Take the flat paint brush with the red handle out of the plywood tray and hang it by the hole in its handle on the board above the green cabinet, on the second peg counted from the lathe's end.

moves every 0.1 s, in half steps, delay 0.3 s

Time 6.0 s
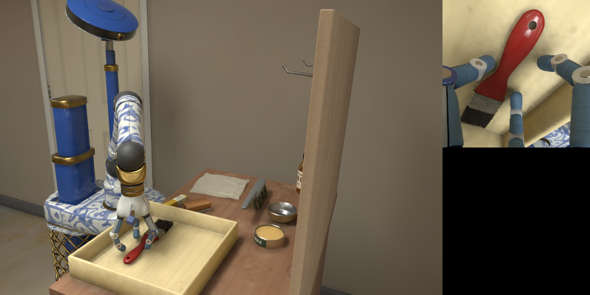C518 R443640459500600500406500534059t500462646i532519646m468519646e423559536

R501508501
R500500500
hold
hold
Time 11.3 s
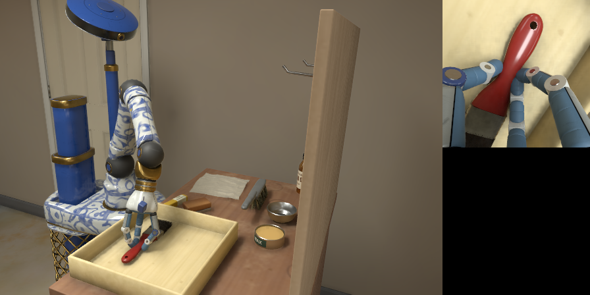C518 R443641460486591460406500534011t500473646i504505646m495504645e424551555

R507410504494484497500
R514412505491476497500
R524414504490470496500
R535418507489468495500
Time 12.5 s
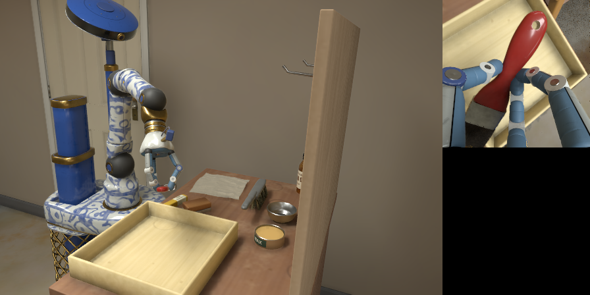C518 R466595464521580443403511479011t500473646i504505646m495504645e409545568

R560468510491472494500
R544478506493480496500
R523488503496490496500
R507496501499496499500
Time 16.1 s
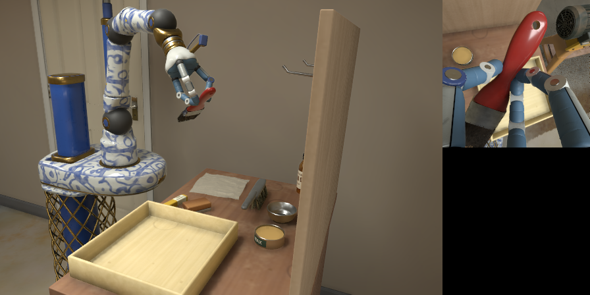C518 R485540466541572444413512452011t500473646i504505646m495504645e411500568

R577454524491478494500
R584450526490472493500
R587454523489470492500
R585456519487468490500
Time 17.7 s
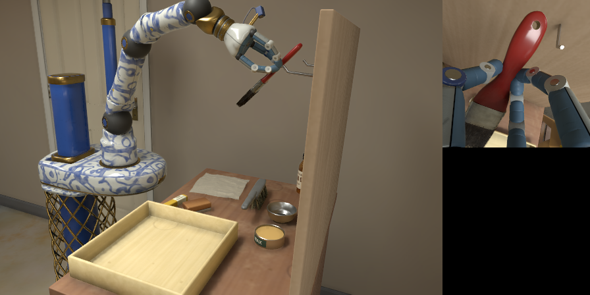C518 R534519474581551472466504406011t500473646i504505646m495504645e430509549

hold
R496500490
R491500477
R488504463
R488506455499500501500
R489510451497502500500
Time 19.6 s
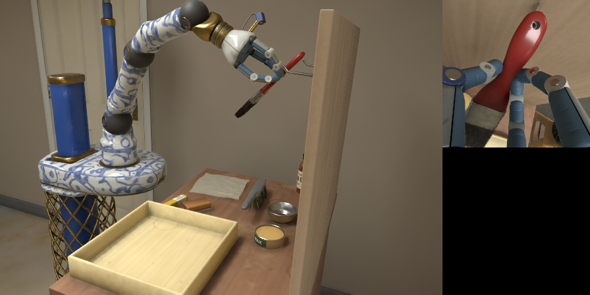C518 R533523458581551470464502407011t500473646i504505646m495504645e434517538

R508508497
R508510497
R507508496
hold
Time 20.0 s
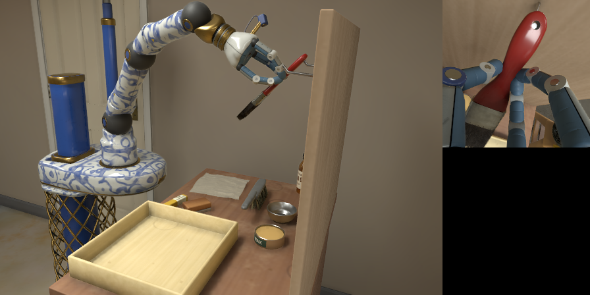C518 R535525458581551470464502407011t500473646i504505646m495504645e435518537

hold
hold
hold
R500500500
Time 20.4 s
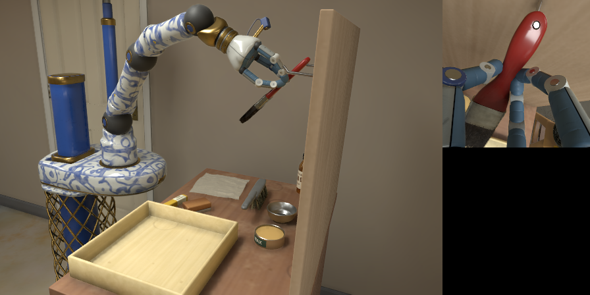C518 R536526457581551470464502407011t500473646i504505646m495504645e436519536

R501502499
R504504499
R507508498503500500500
R507508498
R507508498
R507508498499500499500
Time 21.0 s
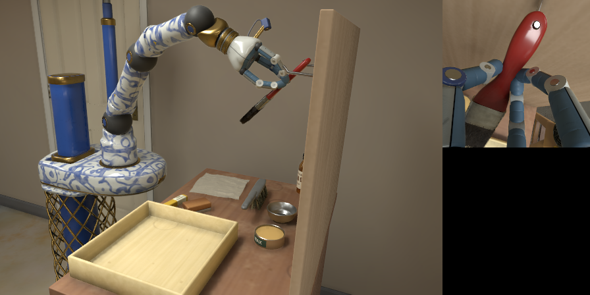C518 R536527457581551470464503407011t500473646i504505646m495504645e437520536

R508508497499500496500
R508508494496500493500
R508508494494500489500
R508508497494500486500
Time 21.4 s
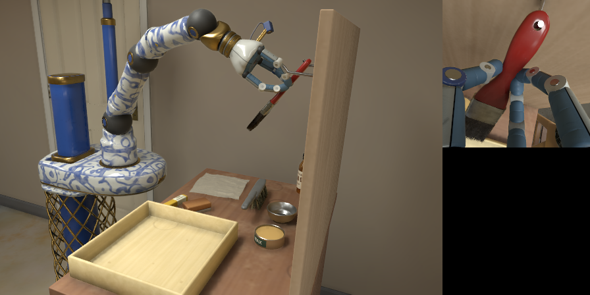C518 R538529456582549470464503407011t500473646i504505645m495504645e437520535

R508508497494500486500
R508508497493500485500
R510508496493500485500
R508508494493500485500
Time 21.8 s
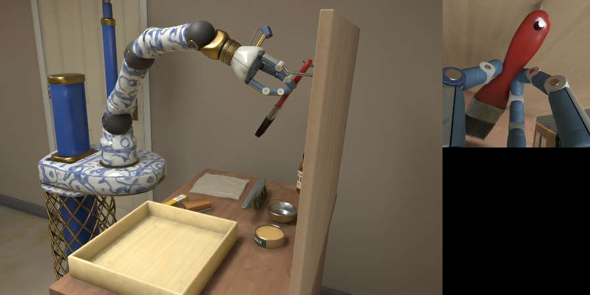C518 R540530456586540468464502407011t500473646i504505645m495504645e434518537

R510508496493500485500
R508506497493500485500
R510506496494500486500
R510506496494500486500
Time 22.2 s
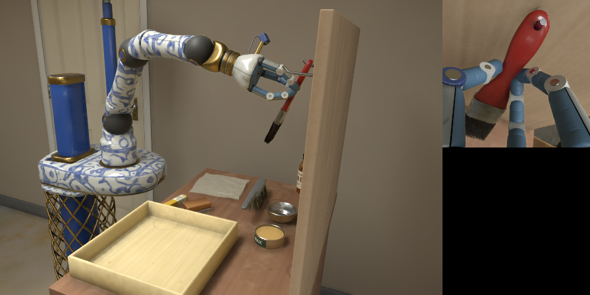C518 R542531455590528466465502406011t500473646i504505645m495504645e429517535

R513506496494498486500e477520464
R510506496494498486500
R511506494494500486500
R511504497493500487500
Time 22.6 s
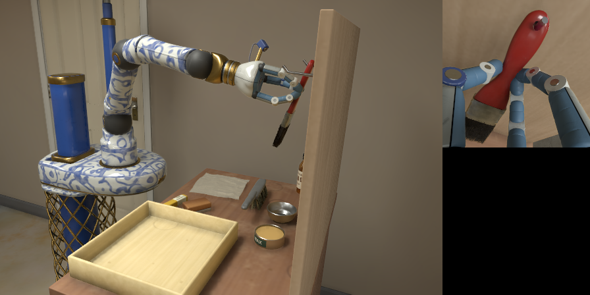C518 R544532454593516465465501406011t500473646i504505645m495504645e425519529

R513504496493500487500
R511504494496500487500e479548449
R508502494494498489500e488540463
R510502498494498492500
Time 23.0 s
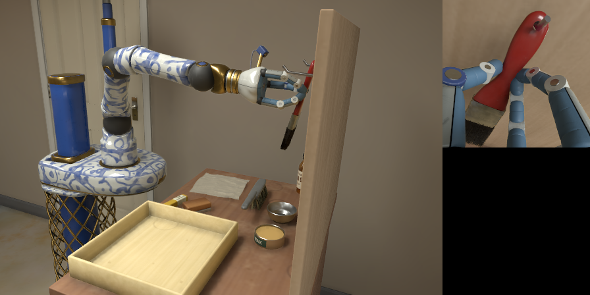C518 R547532453593504465464501407011t500473646i504505645m495504645e420527519

R510502498496498490500
R510502496496500490500
R506500494496502493500
hold
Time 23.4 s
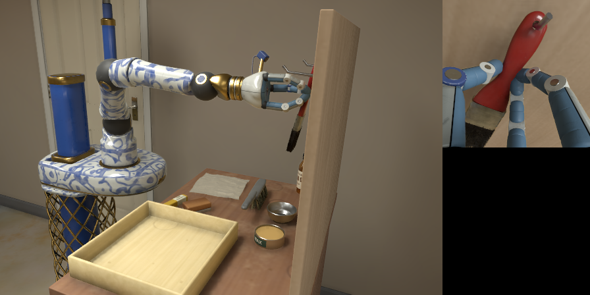C518 R549532452594497466466501406011t500473646i504505645m495504645e419532514

hold
hold
Rt500529485i470480471m530482472
Rt500513495i486491490m514491490
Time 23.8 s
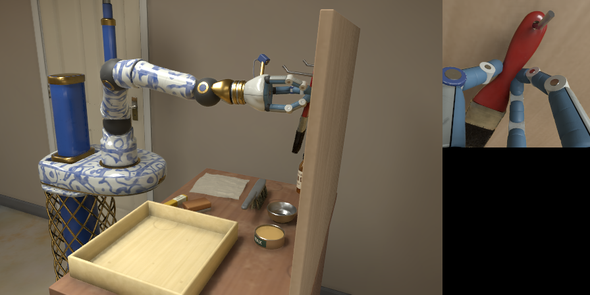C518 R550533451593493465465500406011t500473646i504505646m495504645e421532515

Rt500499500i500500501m500500501
Rt500499500i501500500m499500500
Rt500499499i501500499m499500499
Rt500499500i501500499m499501499
Rt500497499i504502499m497502499
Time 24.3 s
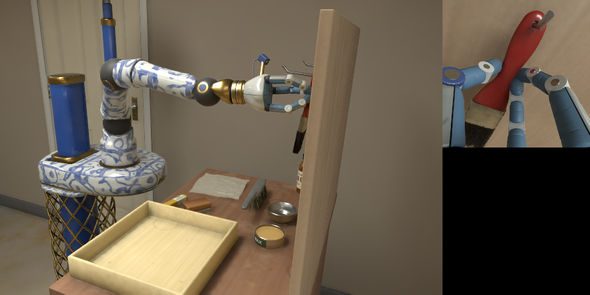C518 R550533451593493465465500406016t500470647i506507647m493505646e421531515

Rt500490500i514506500m486508501
Rt500489500i523510500m482510501
Rt500494500i518508500
Rt500499500i510505500
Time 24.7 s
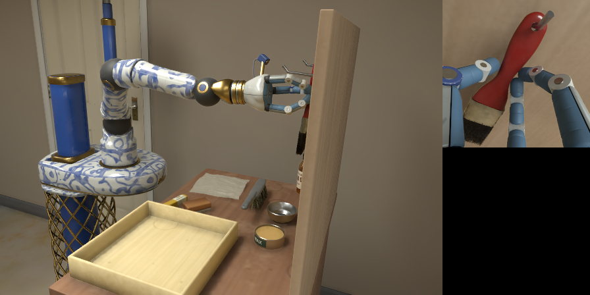C518 R550532451593493465465500406032t500463646i514510646m485510646e421531515

R486500506t500496500i508504500m491504500
R466500515t500490501i511506501m488506501
R442500525t500485500i514508500m485508500e449458523
R426504534t500486500i514508500m486508500
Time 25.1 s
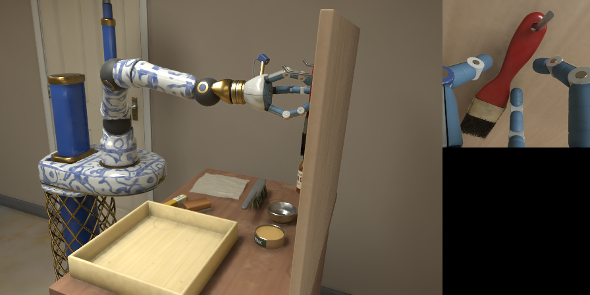C518 R549533452593493465465500406055t500459646i528517646m473516646e420530516

R417508537t500492500
R417510539t500499500
R430510532t500502500e450464540
R447508523t500504500e462478527
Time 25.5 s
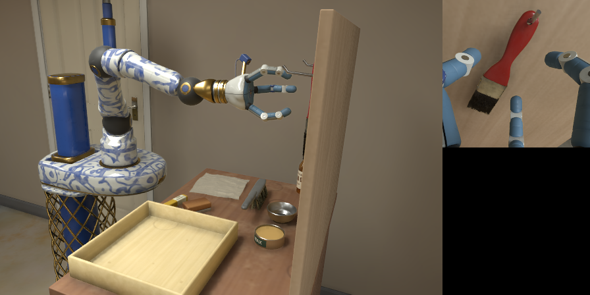C518 R532534459593493464464500407090t500442647i544526646m456525647e409520523

R470506513t500504500
hold
hold
hold
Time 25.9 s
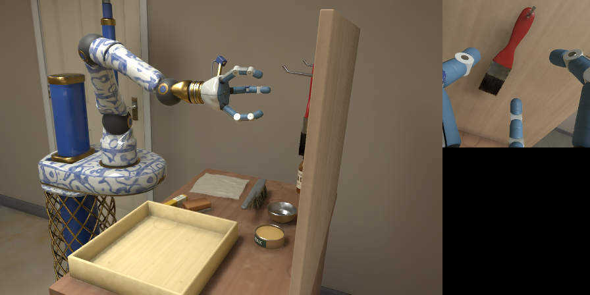C518 R522535463593493465465500406089t500446647i545526646m455526646e401514530

hold
hold
hold
hold
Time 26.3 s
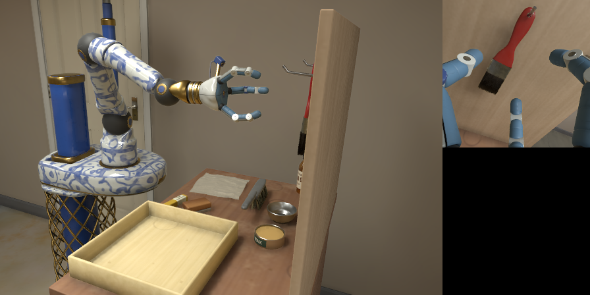C518 R522535463593493465465500406089t500447647i545526646m455526646e400514530

hold
hold
hold
hold
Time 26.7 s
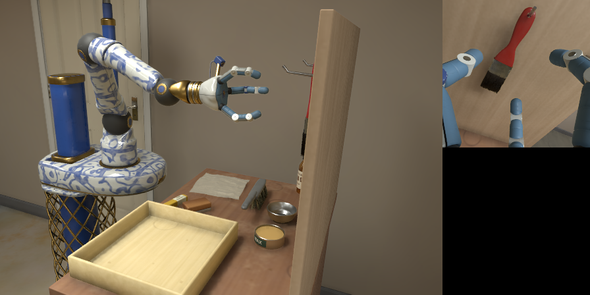C518 R522535463593493465465500406089t500447647i545526646m455526646e400514530

hold
hold
hold
hold
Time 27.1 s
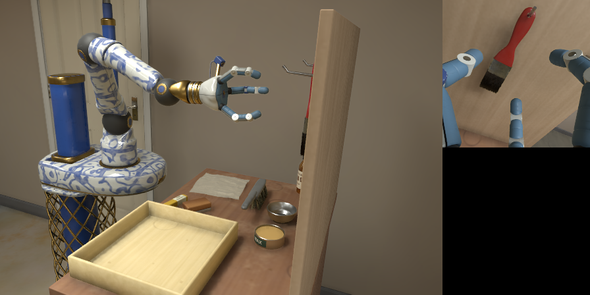C518 R522535463593493465465500406089t500447647i545526646m455526646e400514530

hold
hold
hold
hold
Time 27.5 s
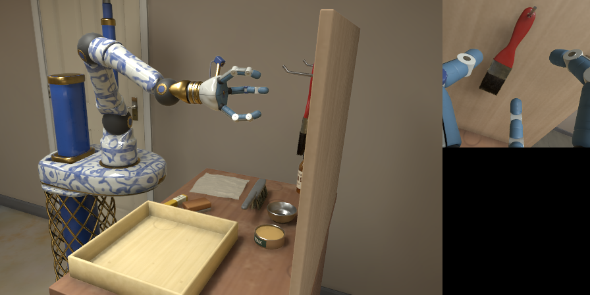C518 R522535463593493465465500406089t500447647i545526646m455526646e400514530

hold
hold
hold
hold
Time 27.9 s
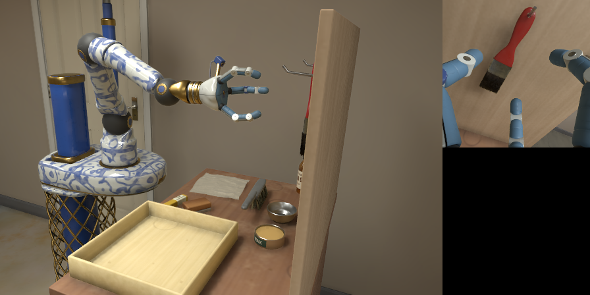C518 R522535463593493465465500406089t500447647i545526646m455526646e400514530

done
